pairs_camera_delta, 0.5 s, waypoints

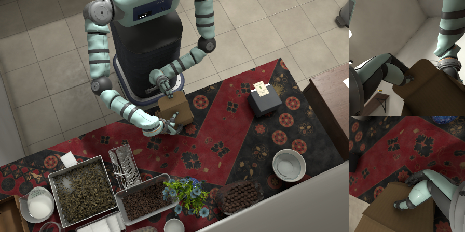R 21 18 1577, 46 -58 67, 25 81 53, 56, tips 14 5 104, 18 74 105, 4 74 105. L -21 -85 1542, 40 81 -42, 1 45 89, 0, tips 12 -32 104, 16 -43 105, 4 -43 105. Base. Camera 2318, 4 -35 -94

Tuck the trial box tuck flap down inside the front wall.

R: position x=+0 y=+0 z=+0 grip=-6 thumb thumb_x=-1 thumb_y=+5 thumb_z=+1 index index_x=+0 index_y=-3 index_z=+0 middle middle_x=+0 middle_y=-2 middle_z=+0 | L: position x=-3 y=+3 z=+17 rotation rx=-8.0 ry=+3.4 rz=-1.6 thumb thumb_x=+3 thumb_y=-17 thumb_z=-7 index index_x=+1 index_y=+12 index_z=-5 middle middle_x=+0 middle_y=+5 middle_z=-3 | base forward=+0 left=+0 turn_left=+0.0
